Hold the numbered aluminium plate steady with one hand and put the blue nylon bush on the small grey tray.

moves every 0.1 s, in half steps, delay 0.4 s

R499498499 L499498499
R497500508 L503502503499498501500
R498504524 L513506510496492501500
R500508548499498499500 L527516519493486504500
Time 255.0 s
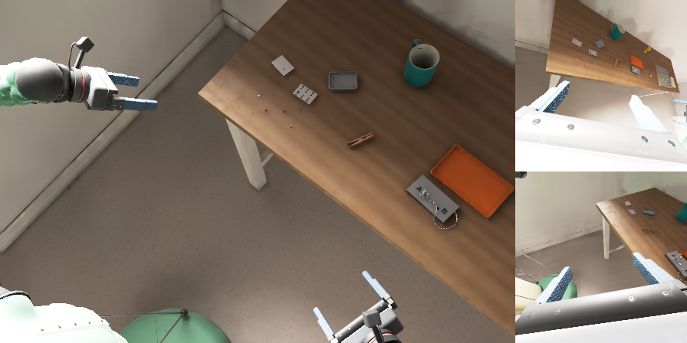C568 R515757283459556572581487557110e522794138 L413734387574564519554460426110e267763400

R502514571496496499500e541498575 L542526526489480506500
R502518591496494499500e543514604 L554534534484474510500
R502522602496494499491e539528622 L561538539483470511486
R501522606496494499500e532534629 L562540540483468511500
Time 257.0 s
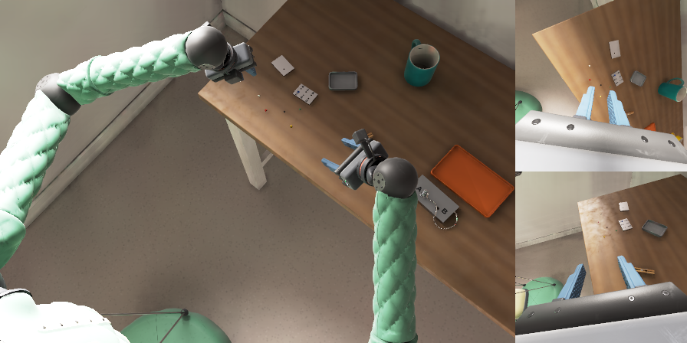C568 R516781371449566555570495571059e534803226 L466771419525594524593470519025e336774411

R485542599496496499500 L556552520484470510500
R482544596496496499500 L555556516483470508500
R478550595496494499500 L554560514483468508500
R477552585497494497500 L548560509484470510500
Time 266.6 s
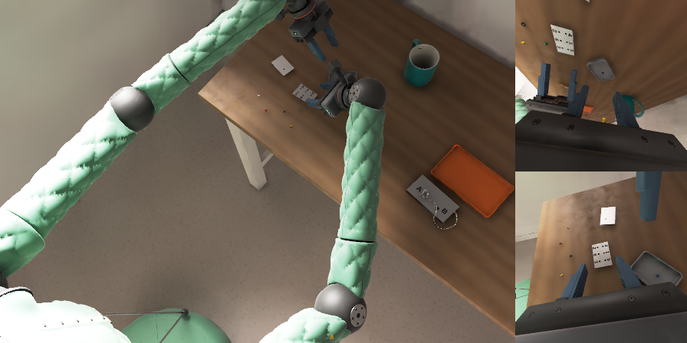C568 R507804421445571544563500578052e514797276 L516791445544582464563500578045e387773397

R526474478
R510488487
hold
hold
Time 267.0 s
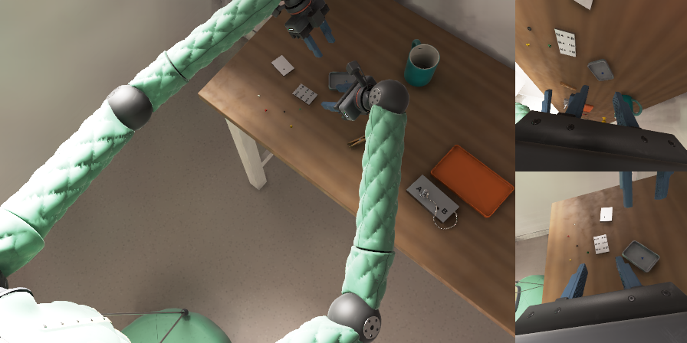C568 R517794412445571544563500578052e521793270 L514789446544582464563500578045e385772398

hold
hold
R499496499
hold
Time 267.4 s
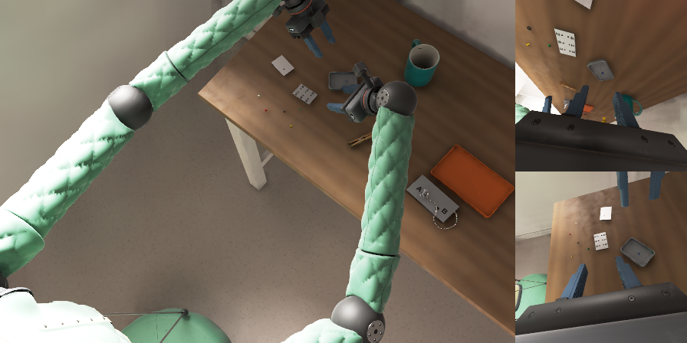C568 R520792410445571544563500578052e523791268 L514789446544582464563500578045e386772397

hold
hold
hold
hold
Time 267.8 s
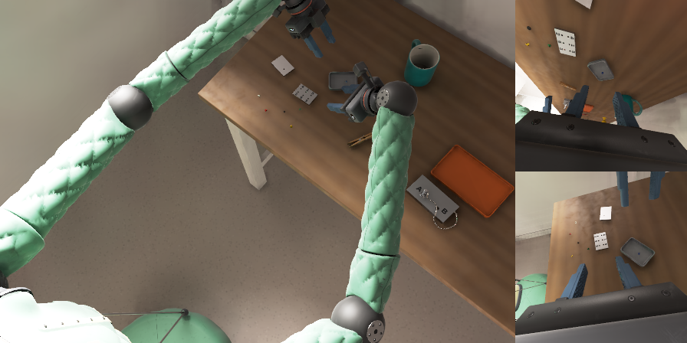C568 R520792410445571544563500578052e523791268 L514789446544582464563500578045e386772397

hold
hold
hold
hold
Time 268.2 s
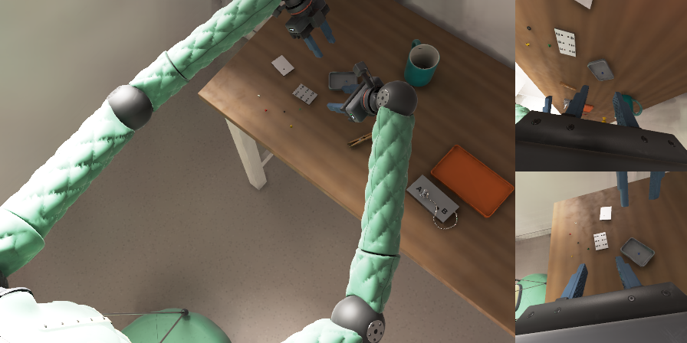C568 R520792410445571544563500578052e523791268 L514789446544582464563500578045e386772398

done
